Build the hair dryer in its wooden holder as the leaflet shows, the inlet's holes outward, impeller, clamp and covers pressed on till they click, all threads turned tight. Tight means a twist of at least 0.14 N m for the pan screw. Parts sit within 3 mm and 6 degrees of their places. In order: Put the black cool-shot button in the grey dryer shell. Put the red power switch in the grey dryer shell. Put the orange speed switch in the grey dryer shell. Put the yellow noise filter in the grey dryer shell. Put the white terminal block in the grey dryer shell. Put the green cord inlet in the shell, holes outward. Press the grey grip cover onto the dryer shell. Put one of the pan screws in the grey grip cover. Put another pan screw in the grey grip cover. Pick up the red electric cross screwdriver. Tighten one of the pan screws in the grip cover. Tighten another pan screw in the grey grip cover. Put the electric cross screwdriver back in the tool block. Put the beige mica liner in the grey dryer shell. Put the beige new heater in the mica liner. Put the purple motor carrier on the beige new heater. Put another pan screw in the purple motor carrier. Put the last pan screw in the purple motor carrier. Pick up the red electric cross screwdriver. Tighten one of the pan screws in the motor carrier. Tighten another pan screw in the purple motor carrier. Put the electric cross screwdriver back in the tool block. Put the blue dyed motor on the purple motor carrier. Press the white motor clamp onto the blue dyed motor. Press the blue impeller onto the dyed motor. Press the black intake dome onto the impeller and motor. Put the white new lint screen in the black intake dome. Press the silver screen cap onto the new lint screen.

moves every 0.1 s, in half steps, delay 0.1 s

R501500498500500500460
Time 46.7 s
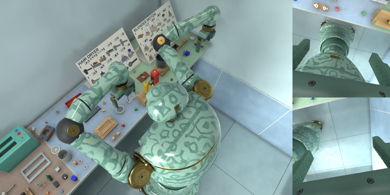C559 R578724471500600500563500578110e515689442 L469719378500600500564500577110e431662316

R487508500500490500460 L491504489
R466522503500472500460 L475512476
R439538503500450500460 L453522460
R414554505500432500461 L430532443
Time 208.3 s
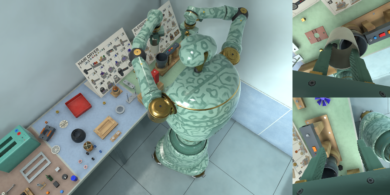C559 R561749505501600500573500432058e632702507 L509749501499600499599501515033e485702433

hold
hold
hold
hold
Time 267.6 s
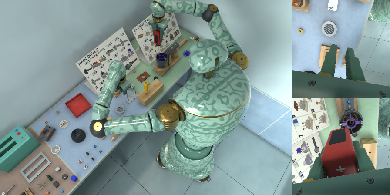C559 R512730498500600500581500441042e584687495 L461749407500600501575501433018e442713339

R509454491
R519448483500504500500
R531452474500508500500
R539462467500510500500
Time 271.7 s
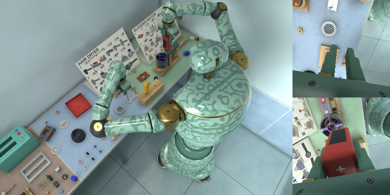C559 R525730486500600500573500432042e596687499 L461749406500600501575501433018e442713339

hold
hold
hold
hold
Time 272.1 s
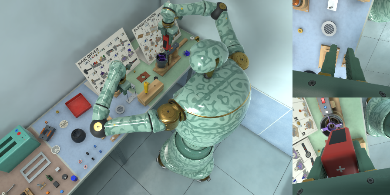C559 R525730486500600500573500432042e596687499 L461749406500600501575501433018e442713339

hold
hold
hold
hold
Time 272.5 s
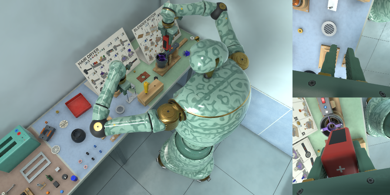C559 R525730486500600500574500433042e596687499 L461749406500600501575501433018e442713339

hold
hold
hold
hold
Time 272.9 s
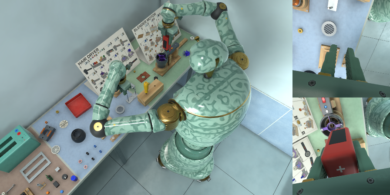C559 R525730486500600500575500434042e596687499 L461749407500600501575501433018e442713339

hold
R501506503500504500500
R501502503500500500500
R502500501500494500500
R501500498500488500500
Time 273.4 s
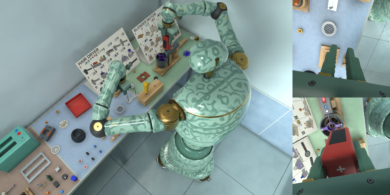C559 R525730487500600500575500434042e596687499 L461749407500600501575501433018e442714339

R501500498500486500500
R500496500500488500500
R500484500
R499468497
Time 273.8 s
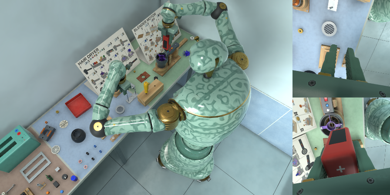C559 R525730487500600500581500441042e596687499 L461749407500600501575501433018e442713339

R493462480500502500500
R485468462
R477482451500504500500
R474494444500506500500
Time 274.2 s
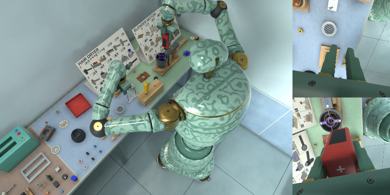C559 R524724483500600500581500441042e594683497 L461749407500600501575501433018e442713339

R473504441500506500500
R472510436500504500500e456514489
R464514420500506500500
R457520405500508500500
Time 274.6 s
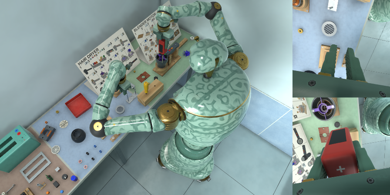C559 R518725470500600500578500438042e585683494 L461749407500600501575501433018e442713339

R456530402500508500500
R460540411499506502500
R470546435499504502500
R482548458500504500500
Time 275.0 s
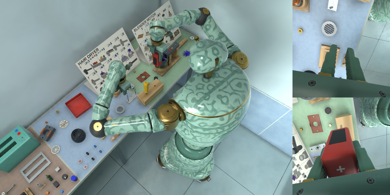C559 R508731450500600500575500433042e570687487 L460749407500600501575501433018e442713339

R491550475
R496546486
R498526495
R500506500
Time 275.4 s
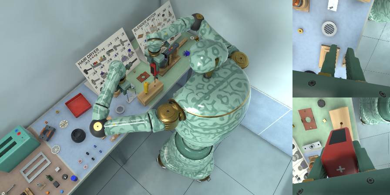C559 R505742444500600500573500432042e564694485 L461749407500600501575500433018e442713339

R502498501
R503498499
R503500499
R503512499
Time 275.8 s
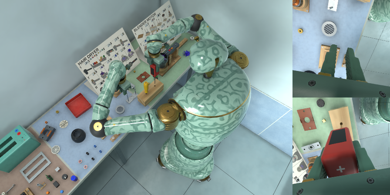C559 R505743444500600500573500432042e564695486 L461749407500600501575500433018e442713339

R503524499499500502500
R501524498
R500518500
R501516498
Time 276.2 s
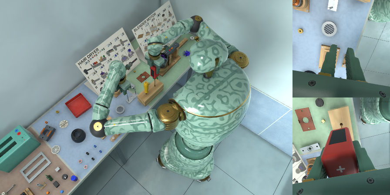C559 R505748444499600500573500432042e565698487 L461749407500600501575500433018e442713339

R503516499
R503516499
R500514500
R501508498
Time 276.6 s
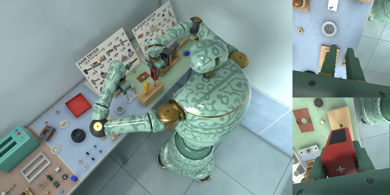C559 R506752444500600500573500432042e564700487 L461749407500600501575500433018e442713339

hold
hold
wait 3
R502498501
hold
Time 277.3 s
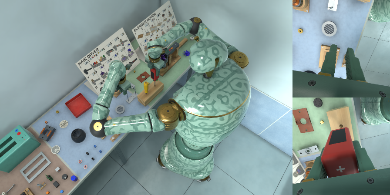C559 R506753444500600500573500432042e564701487 L461749407500600501575500433018e442713339

hold
R500496500
hold
R501498498e499510502
R501510498e497516501
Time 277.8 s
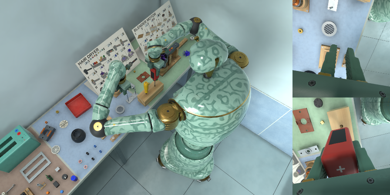C559 R506753444500600500573500432042e564701487 L461749407500600501575500433018e442713339

R500522500
R501532498
R503540499
R502540501
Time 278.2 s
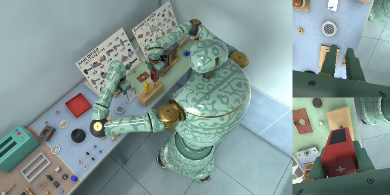C559 R506758444500600500573500432042e564705488 L461749407500600501575500433018e442713339

R500534500
R501518498
hold
hold
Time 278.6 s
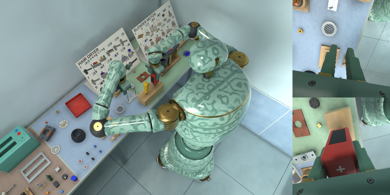C559 R506765444500600500573500432042e564709488 L461749407500600501575500433018e442713339

hold
R500500500500500500516 L487504479500502500524
L471510454
R501500498 L453518425500504500500
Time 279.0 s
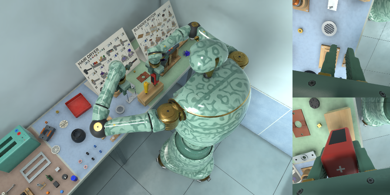C559 R506765444500600500573500432054e564710488 L459749405500600501574500433018e443714337

R501496498 L441522405498506499500
R501474498 L433524394500506500500
R500450500 L432524393500506500500
R503430499 L432524393500506500500
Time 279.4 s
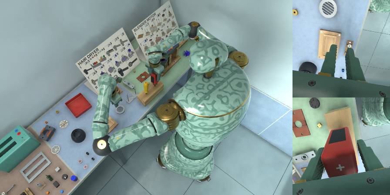C559 R505763444500600500573500432058e564708488 L447754387501600501572500430029e450714315

R503422502 L432524393500506500500
R515436513 L432526393499506502500e554482436
R532456525 L432526393499506502500e549488449
R543474533 L432524396500506500500e540494461
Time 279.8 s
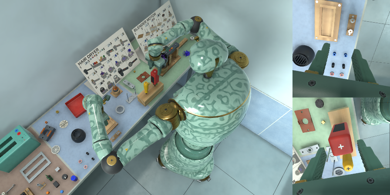C559 R507749445499600500574500432058e566699488 L432760364501600501569500427042e462709298

R547486538 L432524396500506500500e533496470
R551494540 L431524395499508502500e522498480
R554498542 L431526395499508502500e514508487
R566500553 L431526395499506502500
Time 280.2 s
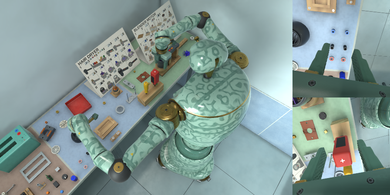C559 R517745453499600500573501432058e577697495 L417765341501600501565500424042e469708291

R582502567 L431526395499506502500
R593500575 L432524396499506502500
R598500578e622510527 L430526399499506502500
R598500578 L434532406499506502500
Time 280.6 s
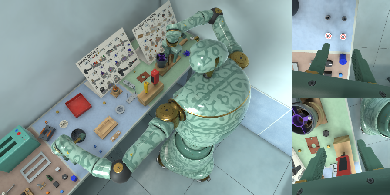C559 R533745467499600500573501432058e597697502 L401771317501600501562500422042e469710291

R595502576 L440540416499506502500
R581500564 L455546438
R565500552 L470552460499504502500
R552502543 L479554479
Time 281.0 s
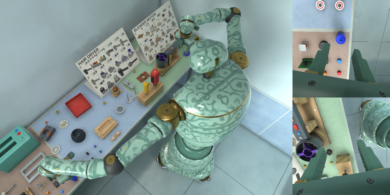C559 R553745482499600500573501432058e622699504 L389780299501600501559500420042e460714299

R544502536 L488550493
R543504533 L496530500
R541508532 L499510502499500502500
R537514528
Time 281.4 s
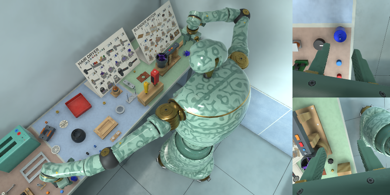C559 R563746491499600500574500432058e635701501 L387790296501600500558500419042e456717305

R528518523 L499498502
R515514513
hold
hold
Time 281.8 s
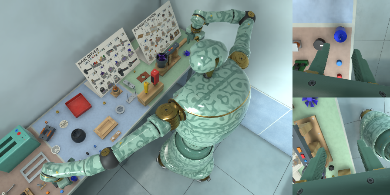C559 R569749496500600500573500432058e641703500 L386789296500600500558500419042e456717305

hold
L507512508
L512524516
L511530513
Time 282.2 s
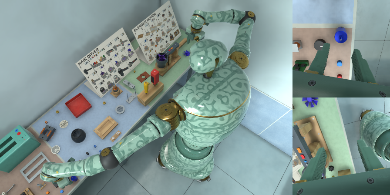C559 R569749496500600500573500432058e641703500 L387791297500600500558500419042e456716305

L507534508
L503538504
L502536501
L501522498499500502500
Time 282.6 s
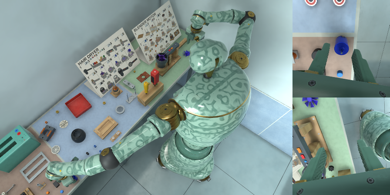C559 R569749496500600500573500432058e641703500 L388798299501600500558500419042e456718305

hold
hold
hold
L500500500500500500482
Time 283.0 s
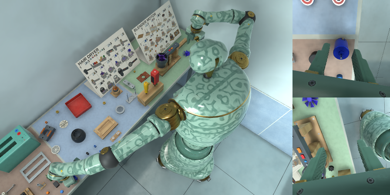C559 R569749496500600500573500432058e641703500 L389801298500600500558500419042e455718306

hold
hold
hold
L500496500
L502480501500500500496
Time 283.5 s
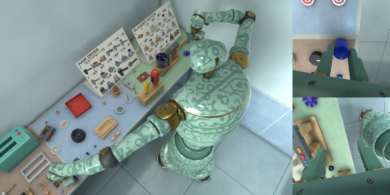C559 R569749496500600500573500432058e641703500 L388801299500600500558500419027e455718306

L502460501
L502428501503500499500
L502402501
L502384501
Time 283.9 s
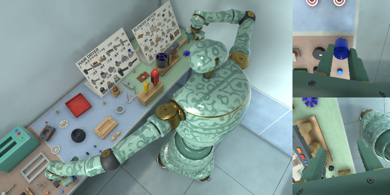C559 R569749496500600500573500432058e641703500 L388793299500600500558500419027e458716303

L506376506
L519382524e521490475
L534398549e527496472
L549428576498498499500e529492473
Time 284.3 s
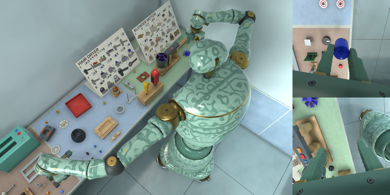C559 R569749496500600500573500432058e641703500 L390767301500600500558501419027e463712297

L564458595499496497500e531488474
L571480606502496497500e522492480
L572488609504496497500
L573492607501496498500
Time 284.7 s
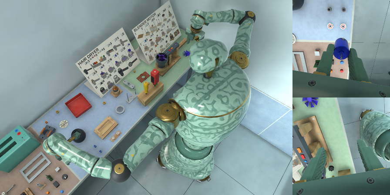C559 R569749496500600500573500432058e641703500 L402756320499600499560500420027e469710291

L574492610501496498500
L574492610502496497500
L574490610502496497500
L574492610501496498500e468506528
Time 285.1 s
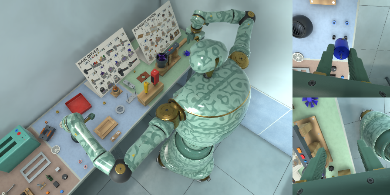C559 R569749496500600500573500432058e641703500 L418754342499600500563501422027e469708291

L574492610501496498500e457516540
L574490610
L574490610501496498500
L575494608
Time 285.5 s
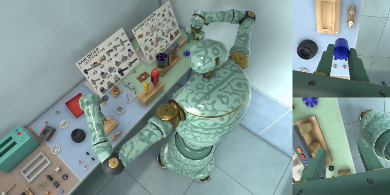C559 R569749496500600500573500432058e641703500 L433752365499600500565501424027e461710299

L573492607501496498500
L573490607
L573490607501496498500
L573490607
